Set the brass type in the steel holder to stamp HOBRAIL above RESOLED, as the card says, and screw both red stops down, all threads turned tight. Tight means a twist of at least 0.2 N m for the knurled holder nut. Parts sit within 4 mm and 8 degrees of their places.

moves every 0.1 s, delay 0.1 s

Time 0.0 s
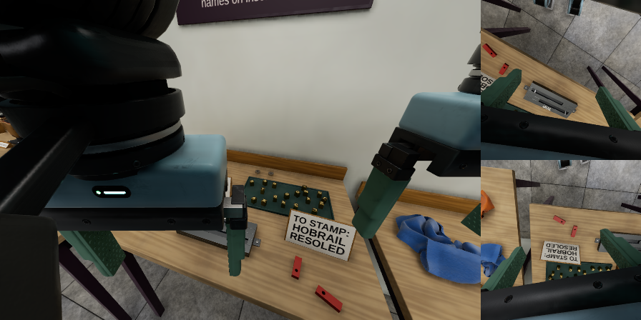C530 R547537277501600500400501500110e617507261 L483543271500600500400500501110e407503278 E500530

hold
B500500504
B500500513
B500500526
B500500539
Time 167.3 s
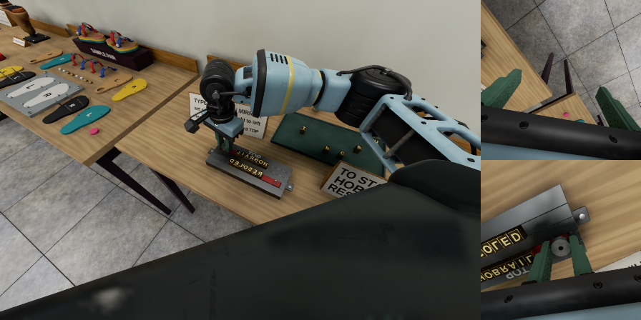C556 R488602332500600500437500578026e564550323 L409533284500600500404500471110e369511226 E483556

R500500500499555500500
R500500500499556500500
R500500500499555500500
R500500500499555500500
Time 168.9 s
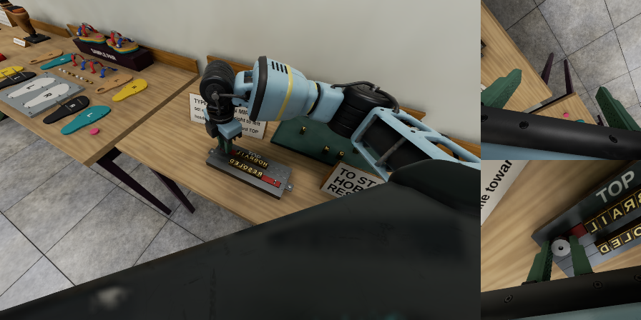C556 R488602332500600500547500412026e563558321 L409534284500600500404500471110e369511226 E483556

R500499500500532500500
R500499500500512500500
hold
hold
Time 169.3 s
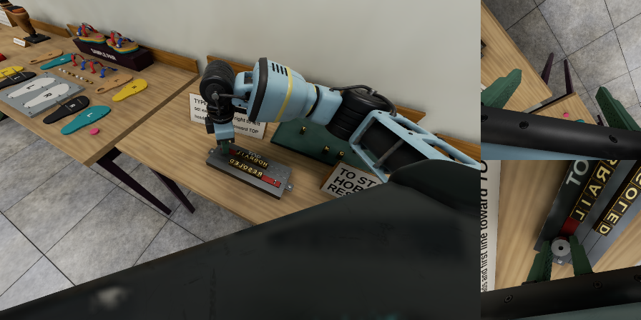C556 R488602332500600500520500402026e563559321 L409534284500600500404500471110e369511226 E483556

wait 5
R500498500500500500510
R500498500500500500509
R500500499
hold
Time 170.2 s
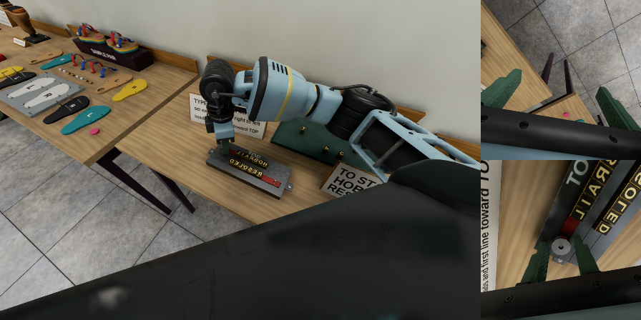C556 R487602332500600500520500402035e563559321 L409534284500600500404500471110e369511226 E483556

R500501500500488500500
R500500500500466500500
R500500500501450500500
R500500500501445500500
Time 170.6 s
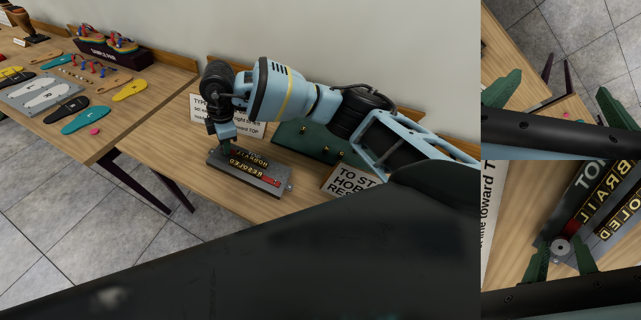C556 R487602332500600500551500414035e563558321 L409534284500600500404500471110e369511226 E483556

R500500500501444500500
R500500500500445500500
R501500500500446500500
R501500500501445500500
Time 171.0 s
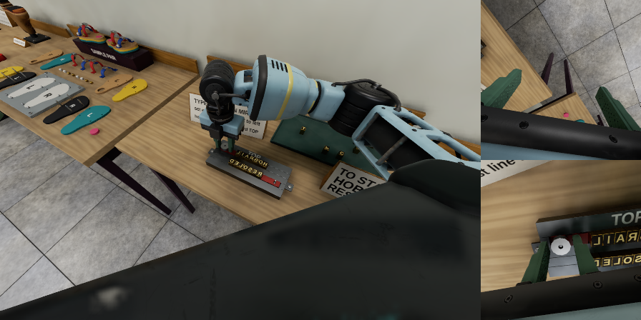C556 R487602332500600500598500480035e563556322 L409534284500600500404500471110e369511226 E483556

R500500500501445500500
R500500500500444500500
R500500500500445500500
R500499501501445500500
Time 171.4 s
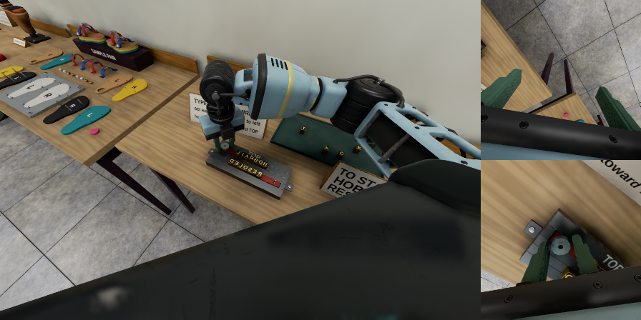C556 R488602332500600500580500560035e563554322 L409534284500600500404500471110e369511226 E483556

R500499500501445500500
R500500500500445500500
R500501500500445500500
R500500500501445500500
